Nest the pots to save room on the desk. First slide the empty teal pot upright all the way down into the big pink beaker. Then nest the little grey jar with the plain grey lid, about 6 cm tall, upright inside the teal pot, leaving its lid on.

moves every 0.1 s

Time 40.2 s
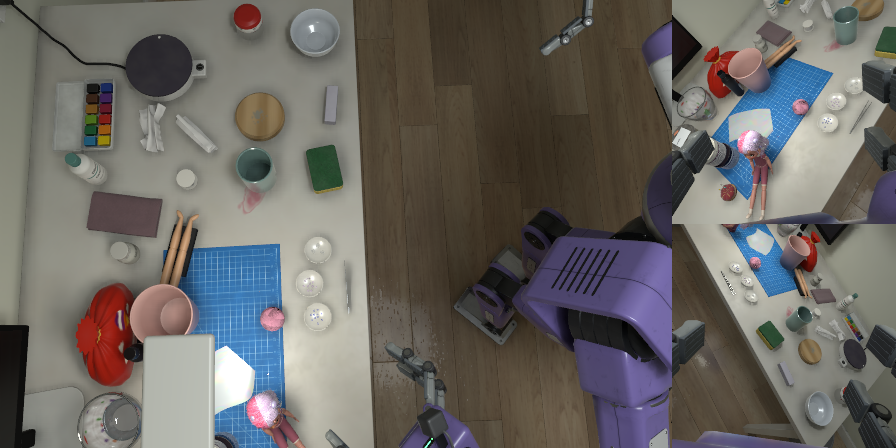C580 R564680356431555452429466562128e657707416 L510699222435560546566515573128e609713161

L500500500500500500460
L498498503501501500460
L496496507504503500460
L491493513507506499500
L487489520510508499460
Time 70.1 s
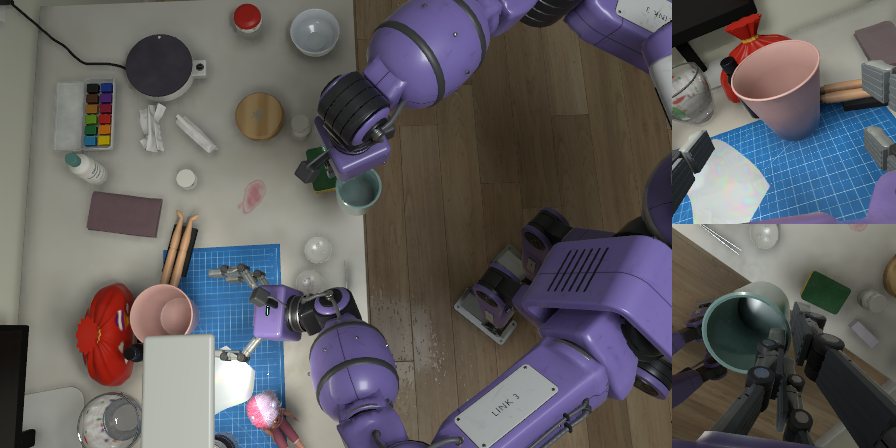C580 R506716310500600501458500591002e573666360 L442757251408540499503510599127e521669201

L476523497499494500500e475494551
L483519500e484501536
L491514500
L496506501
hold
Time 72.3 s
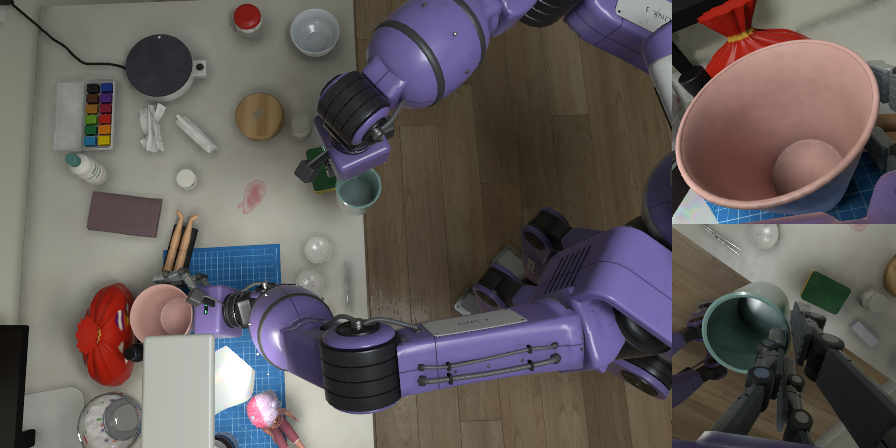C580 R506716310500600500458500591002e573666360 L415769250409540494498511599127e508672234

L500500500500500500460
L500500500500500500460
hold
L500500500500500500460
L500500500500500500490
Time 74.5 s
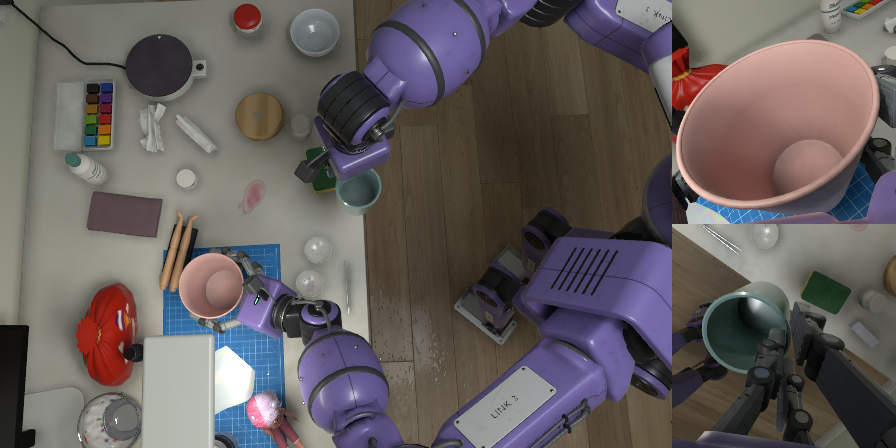C580 R506716310500600500458500591002e573666360 L443757266415541533541511591106e525672195

L536500522501520500500
L536500523501520500500
L536500522500520500500
L536500523500520500500
L536500523500520500500e514514485
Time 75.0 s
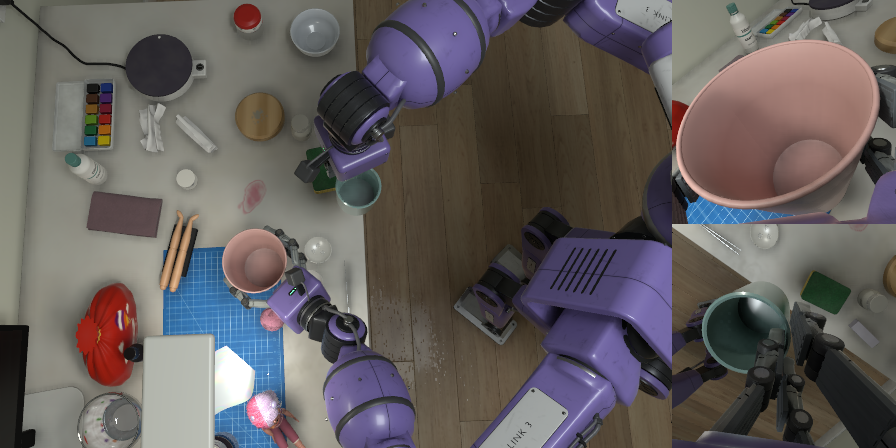C580 R506716310500600500458500591002e573666360 L462757278433541562571511570106e534679183

L536500522500520500500e514517486
L537500522500520500500
L537500522500520500500
L537500522500520500500
L537500521500520499500
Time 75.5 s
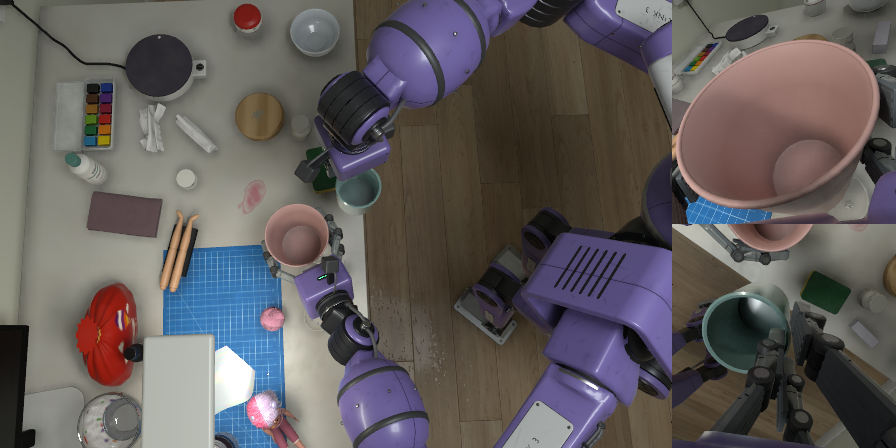C580 R506716310500600500458500591002e573666360 L482757291459540582591512540106e542692175

L537500521500520499500
L537500521500520500500
L536500521500519500500
L534500520500518500500
L531500518500517500500
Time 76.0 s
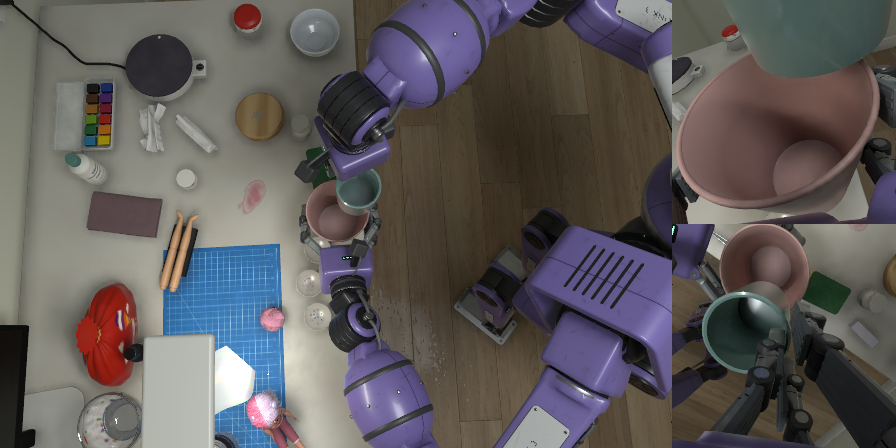C580 R506716310500600500458500591002e573666360 L502757302490540591599511506106e548713175

L524501513500513499500
L516500508500509499500
L508500504
hold
hold
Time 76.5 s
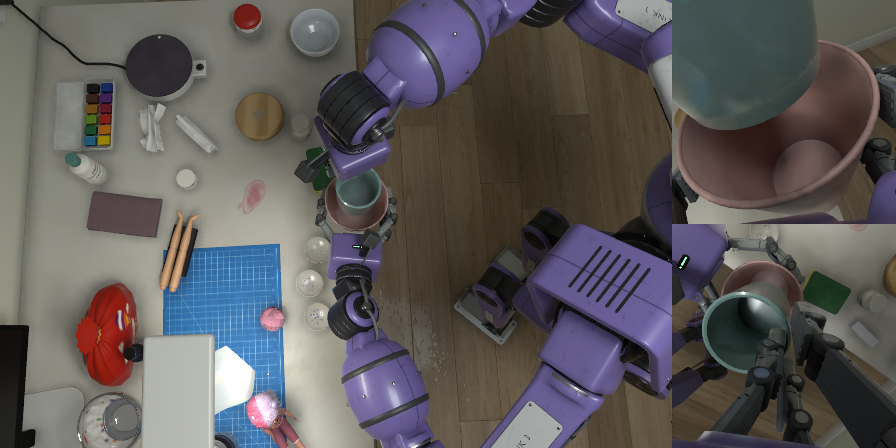C580 R506716310500600500458500591002e573666360 L509757307503540592599511492106e546717177

hold
R502505500499502501500
R504512500499505503500
R506519501499507505500 L501500500
R507523501499508505500
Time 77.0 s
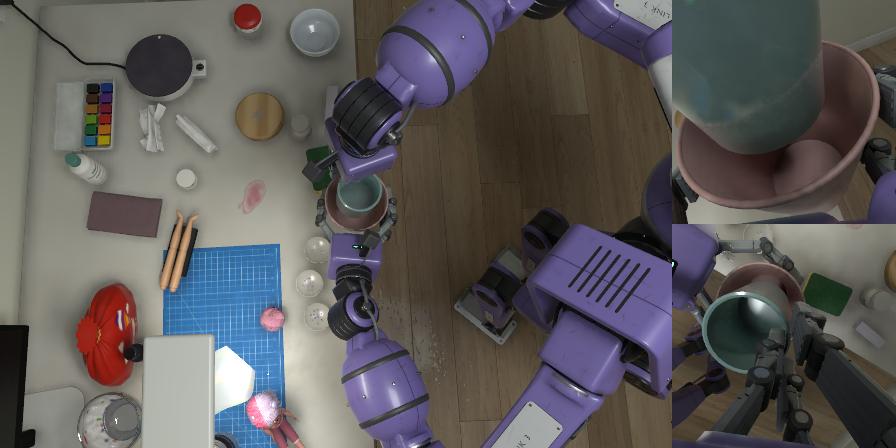C580 R508723310494600500465498594002e574669365 L509757307503540592599511492106e546717177

R507526500499508504500
R505526499500507503500
R502525498501505500500
R499524498502503497500
R497523497502501496500
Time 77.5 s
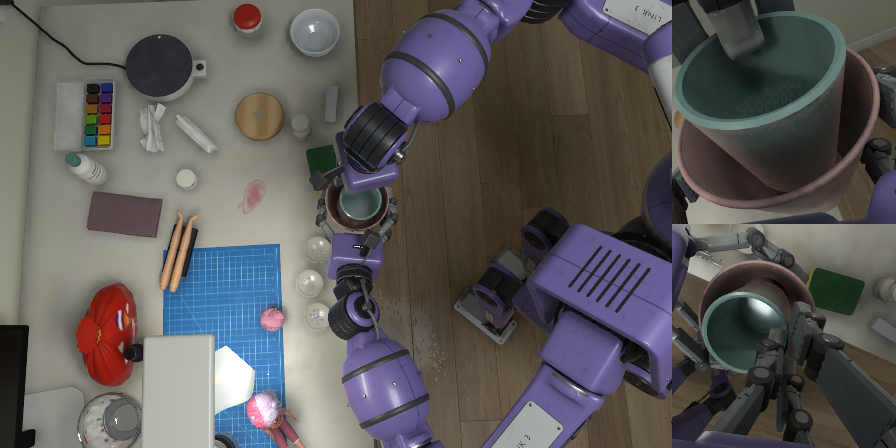C580 R509737310494600502475496597002e575676367 L509757307503540592599511492106e546717177

R497521497502500496500
R498518497502500497500
R499515498502500498500
R500513499
R499511499
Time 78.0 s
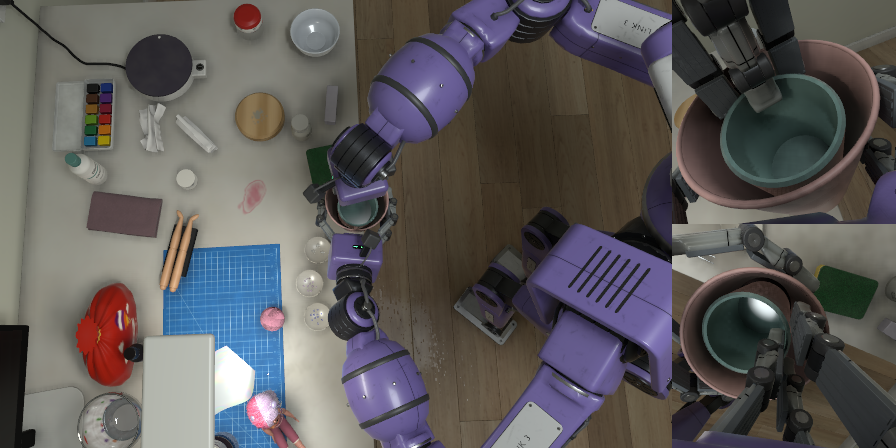C580 R508747309498600506474494596002e572681362 L509757307503540592599511492106e546717177

R500509499500500500500
R500508499501500500500
R500505500
hold
hold
R500500500500500500510
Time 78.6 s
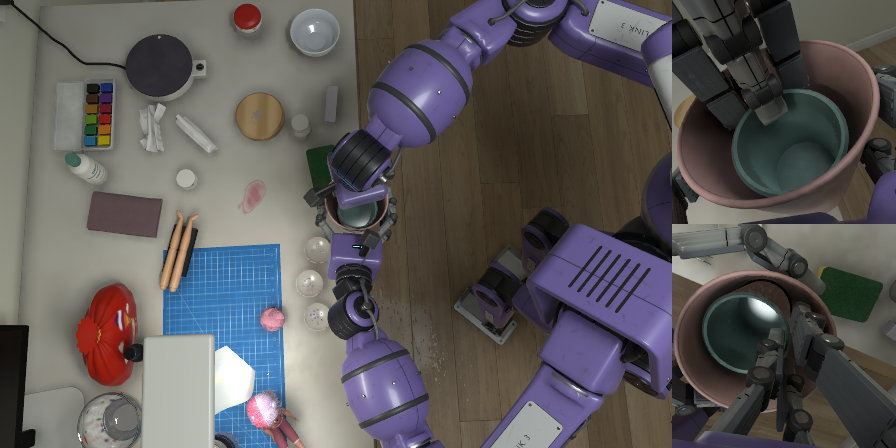C580 R508749308498600507474493596002e571682362 L509758307503540591599510492106e546717177

R500500500500500500507
hold
hold
hold
hold
hold
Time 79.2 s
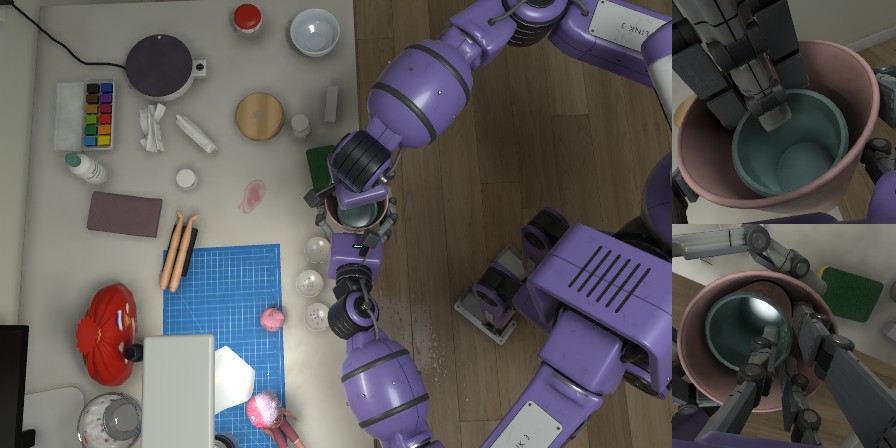C580 R508749308498600507474493596012e571682362 L509758307503540591599510492106e546717177

R500501499
R501501497
hold
R500501499
hold
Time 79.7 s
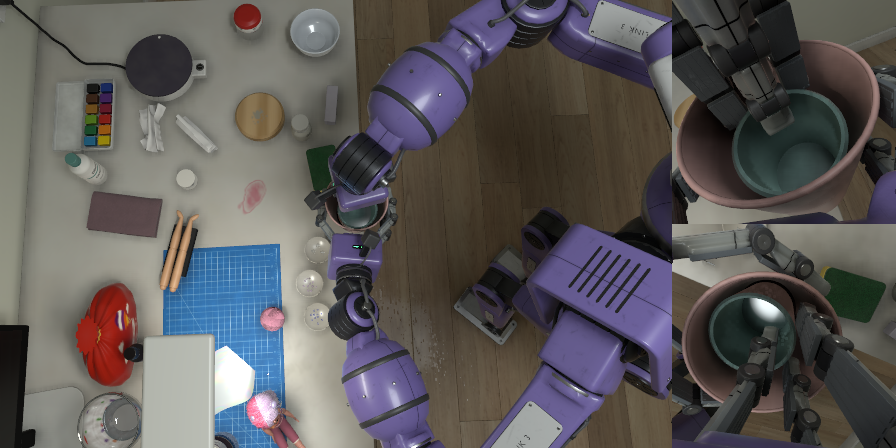C580 R509749307498600507474493596013e571682361 L509758307503540592599510492106e546717177

R500500500
R500495500
R500489501
R499480501
R499472501500500500500 L500502499
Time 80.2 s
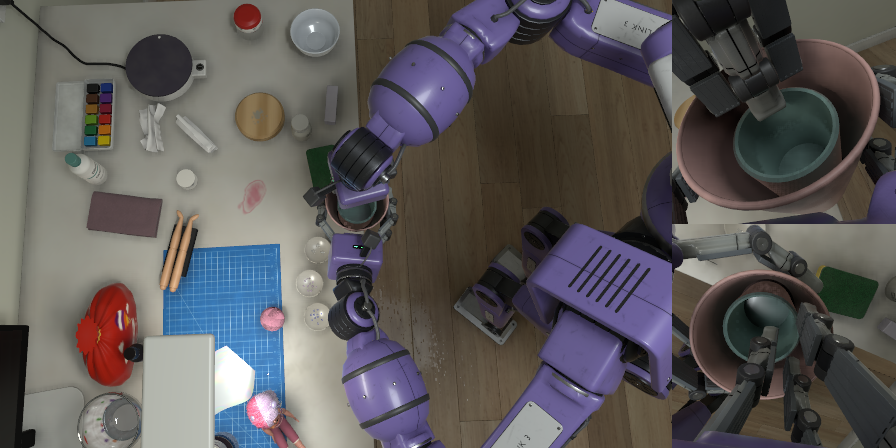C580 R508743308498600507474493596013e571680361 L509757307503540592599511492106e546717177

R500470500
R500472500
R500477499
R500484500
R500492500
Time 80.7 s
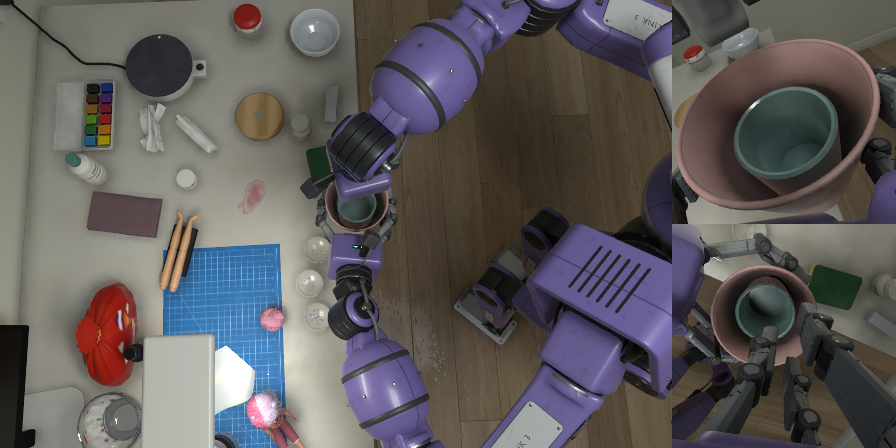C580 R508731308498600506474493596013e572672360 L509757307503540592599511492106e546717177

hold
hold
R497498508500501502540
R493497517499502505540
R490496527498504510540
